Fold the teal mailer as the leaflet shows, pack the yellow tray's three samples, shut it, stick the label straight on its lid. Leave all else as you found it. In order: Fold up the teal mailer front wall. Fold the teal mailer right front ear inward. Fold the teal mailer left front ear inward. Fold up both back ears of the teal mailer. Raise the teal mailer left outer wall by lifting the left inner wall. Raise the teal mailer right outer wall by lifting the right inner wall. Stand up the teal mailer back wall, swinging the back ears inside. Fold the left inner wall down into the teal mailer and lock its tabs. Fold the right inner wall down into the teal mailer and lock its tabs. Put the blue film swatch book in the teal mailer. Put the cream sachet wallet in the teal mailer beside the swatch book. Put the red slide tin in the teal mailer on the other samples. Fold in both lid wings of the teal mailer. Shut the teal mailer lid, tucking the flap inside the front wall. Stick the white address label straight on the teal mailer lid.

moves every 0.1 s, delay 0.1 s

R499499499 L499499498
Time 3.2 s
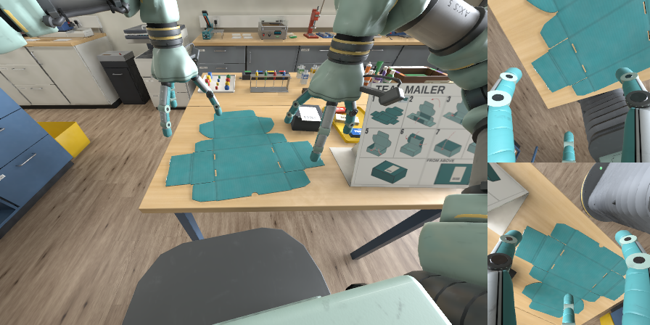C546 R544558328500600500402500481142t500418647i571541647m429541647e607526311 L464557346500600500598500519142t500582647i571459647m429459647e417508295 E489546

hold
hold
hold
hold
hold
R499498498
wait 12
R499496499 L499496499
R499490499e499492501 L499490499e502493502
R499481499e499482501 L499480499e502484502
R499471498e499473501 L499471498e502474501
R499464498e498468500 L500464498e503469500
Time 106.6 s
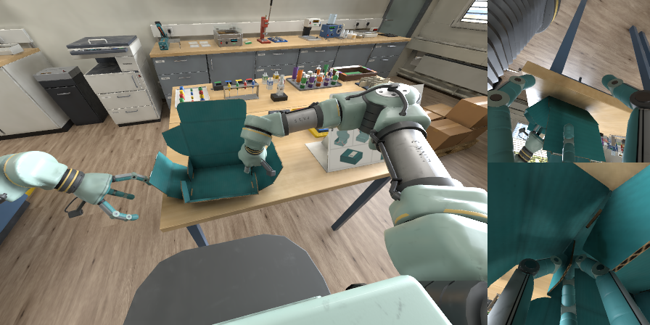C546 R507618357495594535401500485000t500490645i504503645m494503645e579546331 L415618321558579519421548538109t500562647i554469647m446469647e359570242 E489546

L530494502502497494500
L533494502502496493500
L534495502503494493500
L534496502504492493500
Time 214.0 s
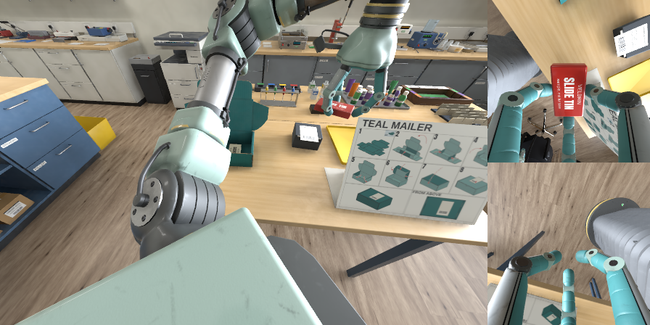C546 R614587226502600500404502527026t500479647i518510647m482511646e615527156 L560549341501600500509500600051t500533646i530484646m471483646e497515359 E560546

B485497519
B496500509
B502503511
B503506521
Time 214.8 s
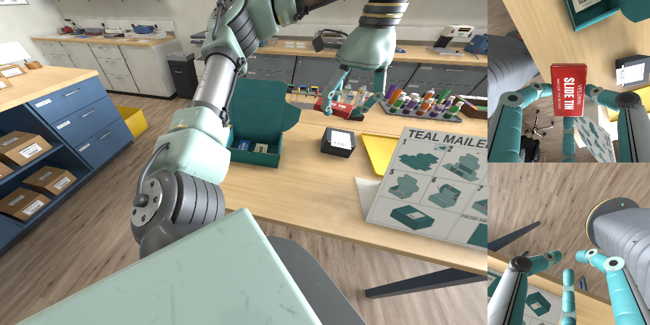C546 R613588226502600500404502527026t500479647i518510647m482511646e613527156 L559548341500600500509500600051t500533646i530484646m471483646e495515359 E560546

B505518571
B505519577
B506521582
B506522586
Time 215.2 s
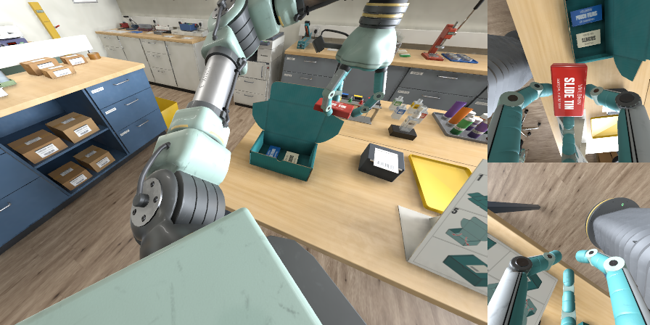C546 R613588226501600500404501527026t500479647i518510647m482511646e613527155 L559549341500600500509500600051t500533646i530484646m472483646e495515358 E560546

B506522588
B505522588
B505522586
B506522584
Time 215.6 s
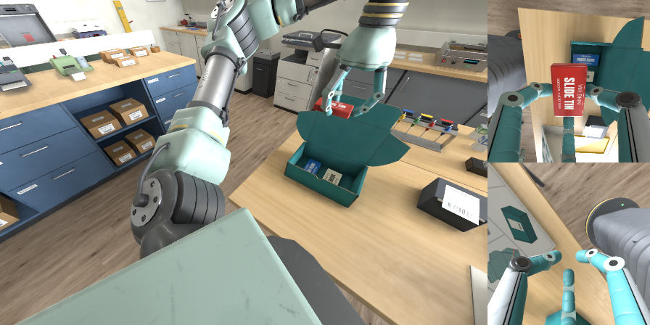C546 R613588226502600500404502527026t500479647i518510647m482511646e613527155 L559549340500600500509500600051t500533646i530484646m472483646e495515358 E560546

B506520580
B505519574
B504517567
B504515558
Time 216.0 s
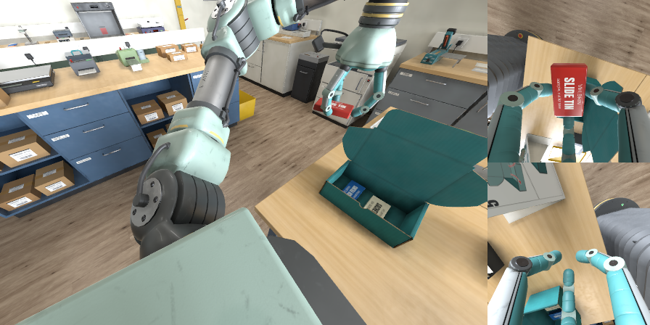C546 R613588226502600500404502527026t500479647i518510647m482511646e613527155 L559549340500600500509500600051t500533646i530484646m472483646e495515358 E560546

B504512549
B503510539
B502507529
B501504517
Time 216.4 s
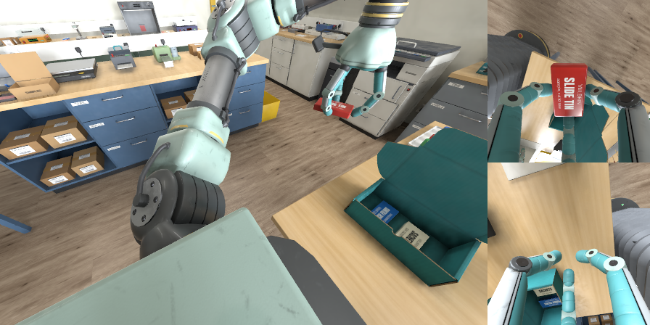C546 R613587226502600500404502527026t500479647i518510647m482511646e614527155 L559549340501600500509500600051t500533646i530484646m472483646e496515358 E560546

hold
hold
hold
hold
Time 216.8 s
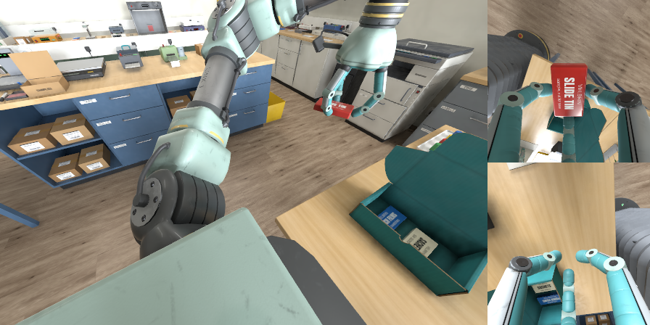C546 R613588226502600500404502527026t500479647i518510647m482511646e613527155 L559549340500600500509500600051t500533646i530484646m472483646e495515359 E560546

hold
hold
E495500
E477500
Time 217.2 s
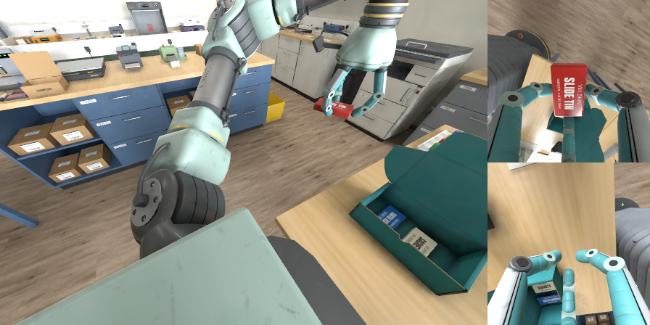C546 R613588226502600500404502526026t500479647i518510647m482511646e614527155 L559549341500600500509500600051t500533646i530484646m472483646e495515358 E560546

E448500
E412500
E380500
E357500
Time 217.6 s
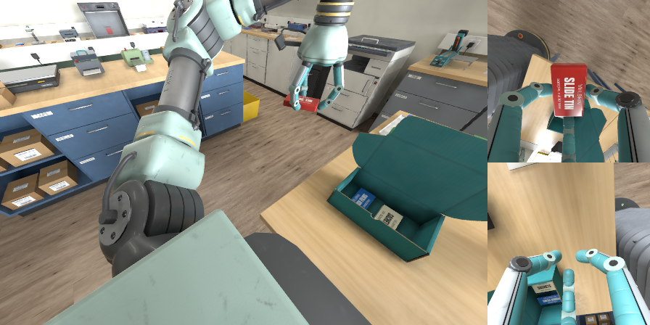C546 R610588257502600501400502499026t500479647i518510647m482511646e629527189 L526549352500600500481500598051t500533646i530484646m472483646e461515352 E544546

E346500
E348500
E362500
E388500
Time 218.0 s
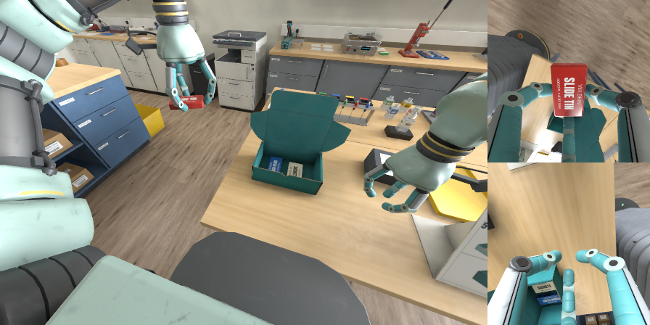C546 R574588314501600501418502442026t500479647i518510647m482511646e629527269 L451549344500600500428500570051t500533646i530484646m472483646e397515306 E509546

E424500
hold
hold
hold
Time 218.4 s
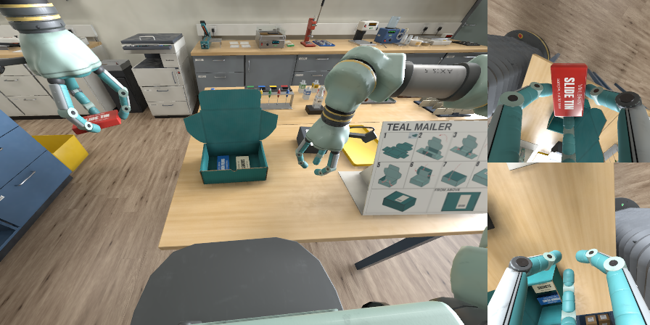C546 R550588330501600502436502423026t500479647i518510647m482511646e615527301 L423549328500600500413500549051t500533646i530484646m472483646e381515277 E495546

hold
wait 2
L503501500
L516512507500503500500
L532525515500506500500
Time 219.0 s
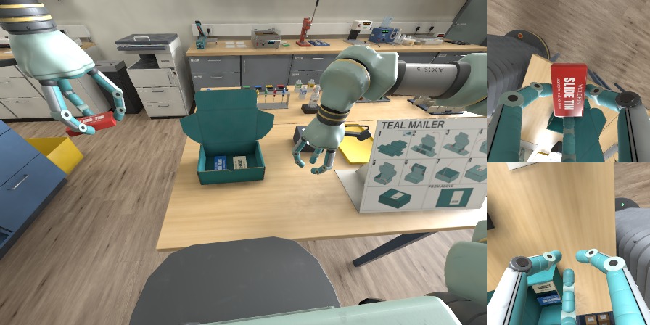C546 R549587330501600502436502423026t500479647i518510647m482511646e614527302 L424549328500600500413500549051t500533646i530484646m472483646e381516277 E494546

L545536522500509500500
L551541526500510500500
L552542526500510500500
L552542526500510500500
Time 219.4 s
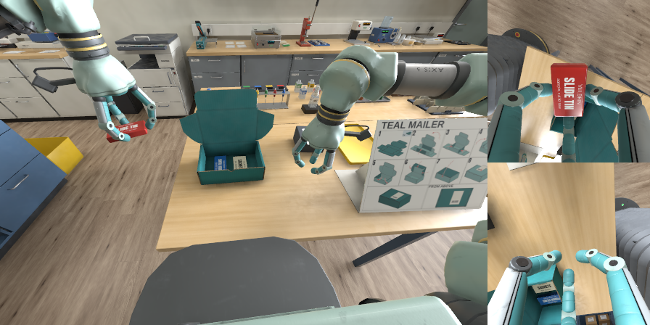C546 R549588330501600502436502423026t500479647i518510647m482511646e614527301 L438562335500600500418500557051t500533646i530484646m472483646e388522290 E494546

L551542525501510500500
L551542525501510499500
L551543525501510499500
L551542526500510499500
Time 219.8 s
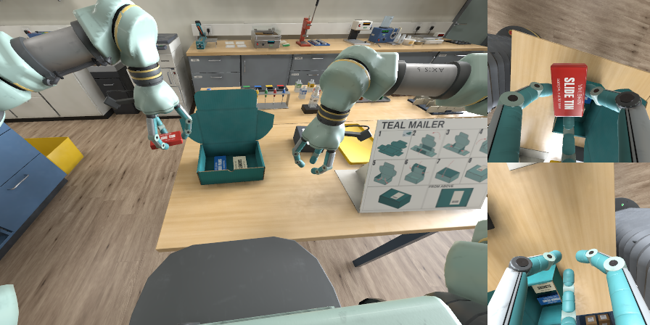C546 R549588330501600502436502423026t500479647i518510647m482511646e614527301 L454575344500600500425500566051t500533646i530484646m472483646e399530302 E494546

L551542526500510500500
L551542526500510500500
L552541527501510500500
L552540528501510500500
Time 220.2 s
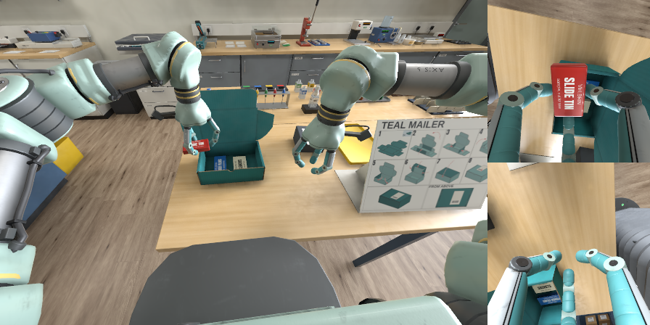C546 R549588330501600502436502423026t500479647i518510647m482511646e614527301 L471589352500600499433500574051t500533646i530484646m472483646e414538311 E494546

L553537529501510500500
L551537528501509500500
L542543524501507499500
L530549518
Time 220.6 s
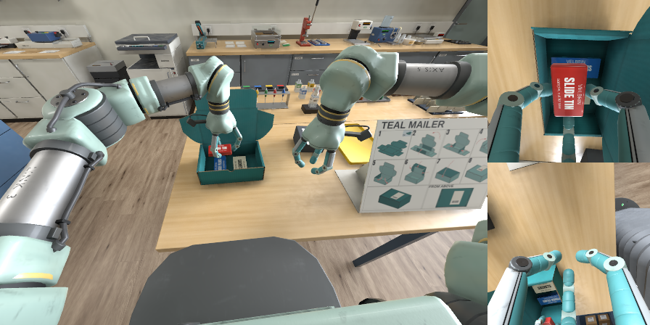C546 R549588330500600502436502423026t500479647i518510647m482511646e614527301 L487602362499600500441500580051t500533646i530484646m472483646e432545317 E494546

L515550511
L506546505
L501536501
L499526498500500500500t500495499i493504498m504503499
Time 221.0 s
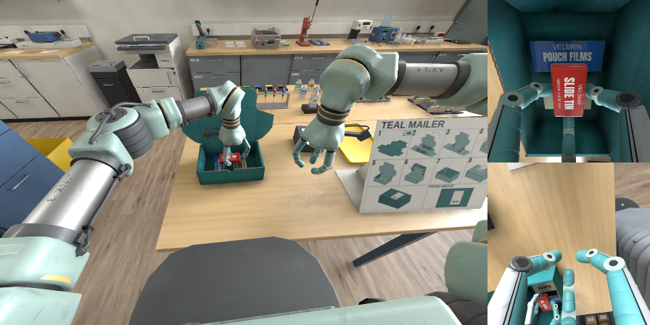C546 R549588330500600502436502423026t500479647i518510647m482511646e614527301 L491617365500600500442500581051t500533646i530484646m472483646e438555318 E494546

L499515498t500498500i498502500m501501500
Lt500501500i501500500m499500500
Lt500502500i502499500m498499500
Lt500503500i503499500m497498500
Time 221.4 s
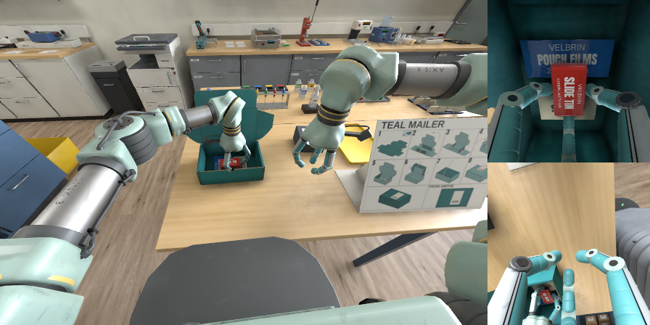C546 R549588330500600502436502423026t500479647i518510647m482511646e614527301 L491621365500600500442500581054t500535647i531483646m470483646e438558318 E494546

Lt500504500i504498500m496498500
Lt500504500i503498500m496498500
Li502498500
hold
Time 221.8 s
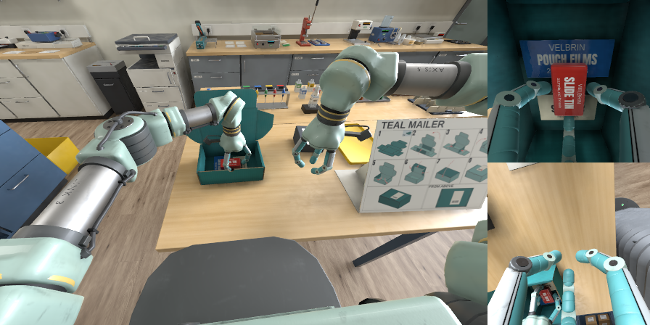C546 R549588330500600502436502423026t500479647i518510647m482511646e614527301 L491621365500600500442500581064t500540647i535481646m466480646e438558318 E494546

Lm499499500
Li500499500
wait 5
L498499498
hold
hold
hold
hold
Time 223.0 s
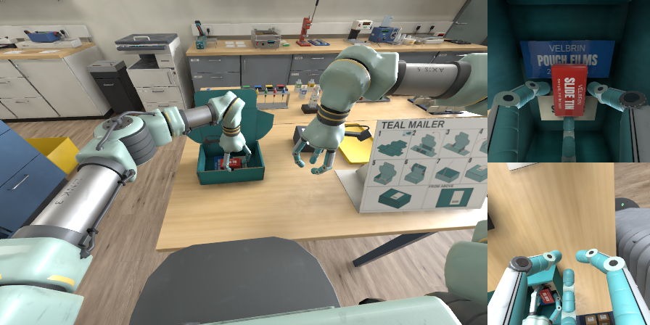C546 R549588330500600502436502423026t500479647i518510647m482511646e614527301 L491621365500600500442500581064t500540647i534480646m465480646e438558318 E494546

R499497508501492500500 L499482499
R499495518503485499500 L498464498t500496500i497502500m503502500
R498493527504478499500 L495447495t500488500i490506500m510506500e497471500
R498493530505476499500 L490441490500501500500t500488500i490506500m510506500
R498492530504475499500 L477444484500504500500t500488500i490506500m510506500
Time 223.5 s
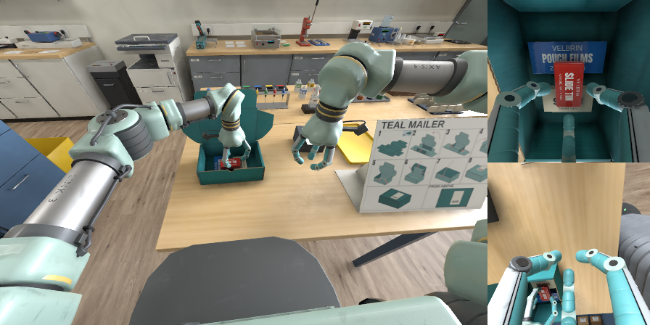C546 R549587335501600504449504414026t500479647i518510647m482511646e612526302 L490611364500600500442500581050t500532647i529483646m471483646e436550318 E494546

R498492530505475499500 L463450481500508500500t500495500i491505500m509505500
R499492530505475499500 L453461482501514500500t500495500i496502500m504502500
R499493530505475500500 L450471487502518500500t500496500i496502500m504502500
R499493530504475500500 L452479492504522501500t500493498i493504497m507504497
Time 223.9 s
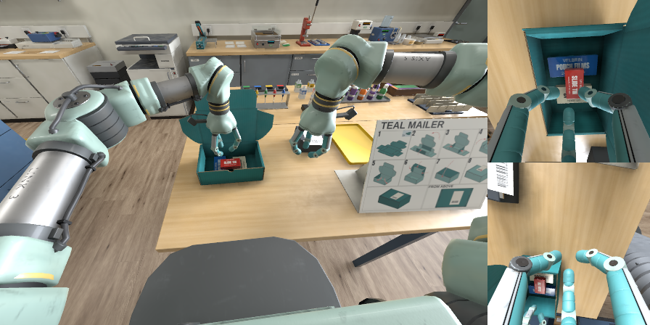C546 R549585346500600509474508404026t500479647i518510647m482511646e609524304 L480596359500600501450499586031t500523647i520488647m479488646e422541314 E494546

R499493530504475499500 L454483496504524501500t500499500i498501500m502501500
R499493530505475499500 L456485498505525501500
R499493530505475499500 L455486498505525501500
R499493530505475499500 L455486498505525501500
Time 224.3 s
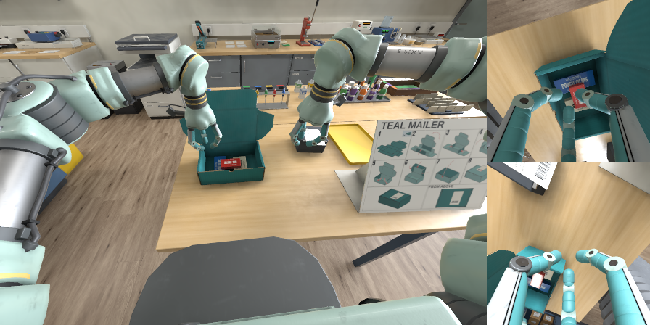C546 R549583356497599512501513401026t500479647i518510647m482511646e607524306 L465591359500600506474495596025t500521647i517490646m482490646e410537309 E494546

R498492530505475499500 L455486498505524501500
R499492530505476500500 L455486498505524501500
R498492530504476500500 L455486498505525501500
R495491528504475500500 L455486498505525501500
